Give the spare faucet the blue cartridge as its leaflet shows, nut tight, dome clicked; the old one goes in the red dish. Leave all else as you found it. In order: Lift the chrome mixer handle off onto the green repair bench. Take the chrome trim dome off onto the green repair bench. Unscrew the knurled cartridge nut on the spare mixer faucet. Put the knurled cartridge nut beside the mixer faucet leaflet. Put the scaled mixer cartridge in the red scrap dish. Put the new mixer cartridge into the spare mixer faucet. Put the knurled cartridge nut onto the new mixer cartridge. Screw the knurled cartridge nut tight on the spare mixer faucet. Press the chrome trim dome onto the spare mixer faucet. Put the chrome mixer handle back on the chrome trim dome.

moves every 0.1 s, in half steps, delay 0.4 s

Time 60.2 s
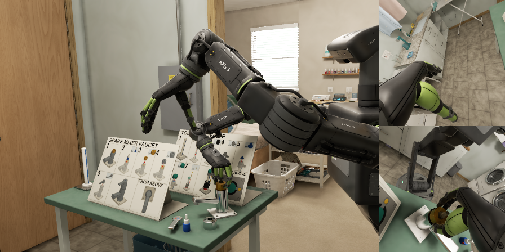C510 R526613581500600500568500427035t515521625i524570626m506572625r490540566l478539560e575545616 L487539475500600500600500490096t515512623i521394624m504394625r487393622l472396602e547530418

R503496495500492500500
R505498493500486500500t506546477m498474489r500500497l500500498
R505498493500476500500t505543481i496477492m497477491l500500498
R503496492500446500500t504539484i496480493m498480492r500501497l500500498
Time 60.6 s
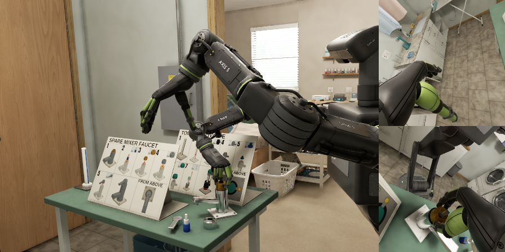C510 R526613581500600500569500427032t515523624i525569625m507571625r490540562l479539556e575545615 L486539475501600500600499490096t515512623i521394624m504394625r487393622l472396602e547530418

R502498494500414500500t502536486i497482494m501484494l500501498
R502498494500396500500t501533488i497484495m500486495
R502498494501392498500t499531489r499501499l500501499e464488453
R503498495501390498500t498531490m500486495l500501499
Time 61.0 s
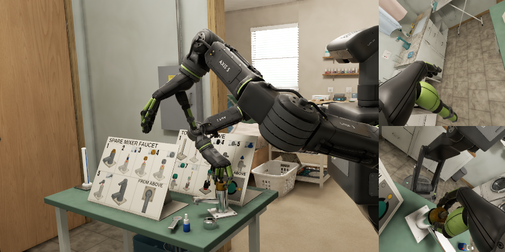C510 R526613580500600500579500438032t517522625i525568625m505569625r490540559l479539554e574545614 L487539475500600500600500490096t515512623i521394624m504394625r487393622l472396602e547530418

R503498495501390498500t498533489i497482495m500485495r499501499
R502496494500390500500t499538485i497480493m500483493r500501499l500501499
R503496492500392500500t499539484i497479493m500482493e502474494
R505498493500392500500t499540483i497477492m500481492r500501499e509470501
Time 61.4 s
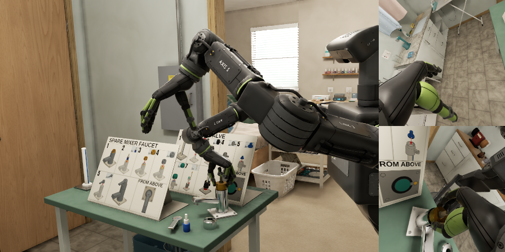C510 R526613580500600500600500508032t519522624i524569626m505569625r490541557l479541552e566543606 L486539475500600500600500490096t515512623i521394624m504394625r487393622l472396602e547530418

R503498492500392500500t499542482i497476492m500479491
R503498492500390500500
R503498492500390500500t499541482
R505498493500390500500t500540483
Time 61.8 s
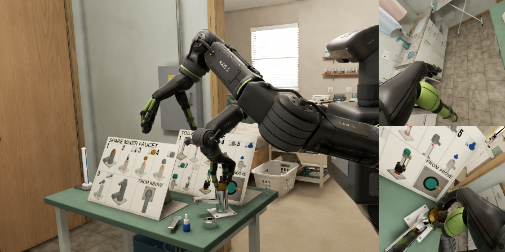C510 R526613580500600500564500576032t519523624i524570626m505569625r490542556l478542551e565539603 L486539475501600500600500490096t515512623i521394624m504394625r487393622l472396602e547530418

R506498492500390500500
R506498492500392500500t502539484i496478492m500479491e570518568
R506498492500390500500t502538485i496478493e582542574
R506498495500392500500t503536486i496479493m501479492e591538569
